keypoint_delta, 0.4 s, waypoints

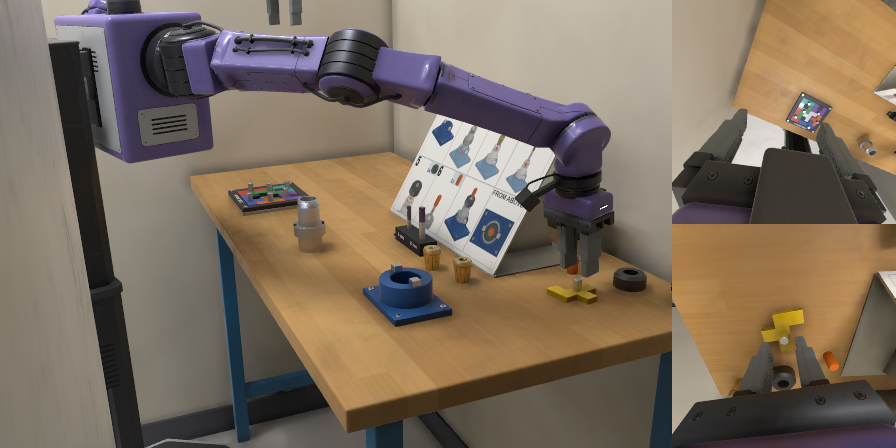R 364 416 1003, 12 99 7, -49 0 87, 32. L -132 61 1816, 0 100 0, 58 0 -81, 94. Base. Camera 1333, -1 32 95, 100 4 0

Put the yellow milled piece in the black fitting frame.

R499527501497501506505501492 L500500500
